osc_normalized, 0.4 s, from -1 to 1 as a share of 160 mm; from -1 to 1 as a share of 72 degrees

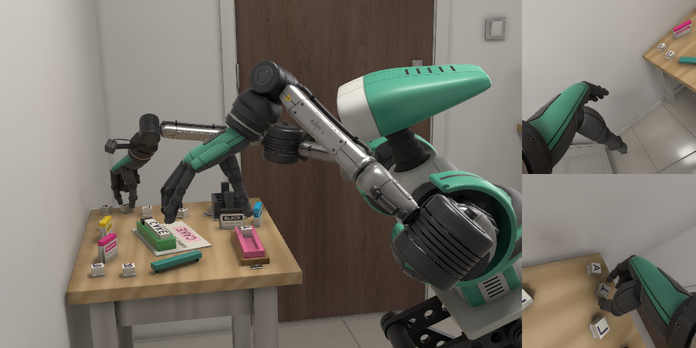R 787 -395 30, 0 0 -100, 69 -73 0, 20, tips 15 22 124, 15 71 126, 7 43 74, -10 41 66, -22 39 60. L 547 281 200, 0 1 -100, -100 1 0, 96, tips 15 12 123, 21 -106 124, 4 -106 125, -13 -107 122, -28 -104 102. Camera 508 1273 501, -4 -97 -24, -100 5 -3

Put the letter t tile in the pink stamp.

[-0.001, -0.002, -0.050, 0.000, 0.000, 0.000, 0.82, 0.001, 0.043, 0.000, 0.000, -0.051, 0.001, 0.000, 0.000, 0.000, 0.000, 0.000, 0.000, 0.000, 0.000, 0.000, 0.000, 0.000, 0.000, 0.000, 0.000, 0.000, -1.00, 0.000, 0.000, 0.000, 0.000, 0.000, 0.000, 0.000, 0.000, 0.000, 0.000, 0.000, 0.000, 0.000, 0.000, 0.000]
